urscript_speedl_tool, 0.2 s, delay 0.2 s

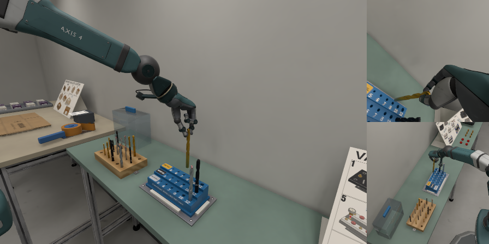R 22 221 540, 21 97 -15, 77 -7 64, 1, tips 15 35 124, 16 57 125, 7 45 62. Base. Camera 460, 1 33 94, 100 -2 0

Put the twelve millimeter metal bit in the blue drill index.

speedl(in_tool([-0.059, 0.018, 0.079, 0.02, -0.01, 0.09]), a=5)
rq_move(255)
set_thumb([0.000, 0.000, 0.000])
set_index([0.000, 0.000, 0.000])
set_middle([0.000, 0.000, 0.000])
set_base([0.000, 0.000, 0.00])
